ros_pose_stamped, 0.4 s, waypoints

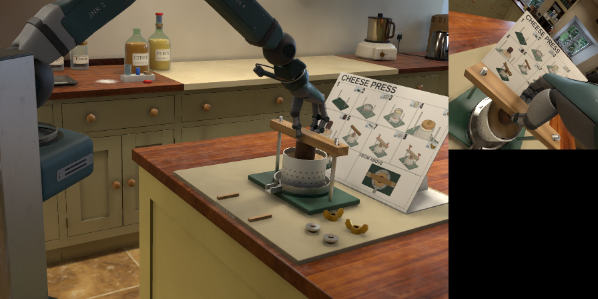R 578 -428 175, -2 -1 -100, 77 -64 -1, 30, tips 15 24 124, 20 69 125, 3 69 125. Base. Camera -727 -639 530, 91 29 -30, 32 -95 4
pose: {position: {x: 0.5775, y: -0.4278, z: 0.1748}, orientation: {x: -0.905, y: -0.426, z: 0.009, w: 0.001}}
gripper: {position: 0.0296}
thumb: {thumb_x: 0.0146, thumb_y: 0.0242, thumb_z: 0.1240}
index: {index_x: 0.0196, index_y: 0.0686, index_z: 0.1249}
middle: {middle_x: 0.0031, middle_y: 0.0690, middle_z: 0.1252}
base: {forward: 0.0000, left: 0.0000, turn_left: 0.000}

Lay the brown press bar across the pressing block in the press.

pose: {position: {x: 0.5770, y: -0.4283, z: 0.1781}, orientation: {x: -0.904, y: -0.427, z: 0.008, w: 0.002}}
gripper: {position: 0.0410}
thumb: {thumb_x: 0.0153, thumb_y: 0.0159, thumb_z: 0.1243}
index: {index_x: 0.0197, index_y: 0.0765, index_z: 0.1252}
middle: {middle_x: 0.0042, middle_y: 0.0763, middle_z: 0.1253}
